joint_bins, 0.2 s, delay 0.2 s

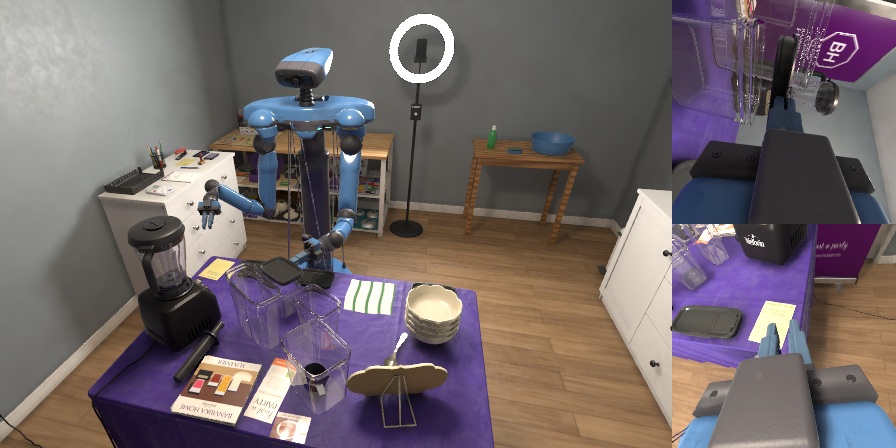R joints 60 -1 135 54 -95 -42, 417 -442 157, 87 10 -48, 11 -99 0, 16. L joints -7 18 90 66 -39 30, 705 10 169, 75 -67 0, -1 0 100, 3. Torso joints 533. Base. Camera 1869 262 1017, -86 -6 -50, -6 100 -2

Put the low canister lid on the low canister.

127 128 127 127 129 128 44 128 129 126 129 129 127 0 128 128 128 128
